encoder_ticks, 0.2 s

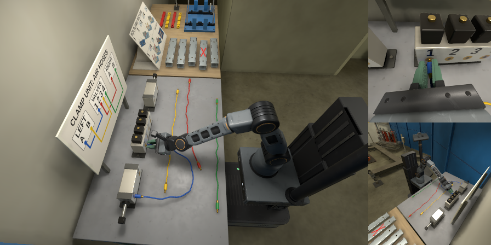R joints -3 21 106 52 -14 119, 660 -5 76, 87 -15 -47, -4 -97 24, 13. Torso joints 356. Base. Camera 467 439 924, 4 -57 -82, -100 -4 -2
2014,2291,3255,2637,1885,3404,13,356,0,0,2048

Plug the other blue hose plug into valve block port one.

2016,2310,3225,2662,1892,3376,0,356,0,0,2048
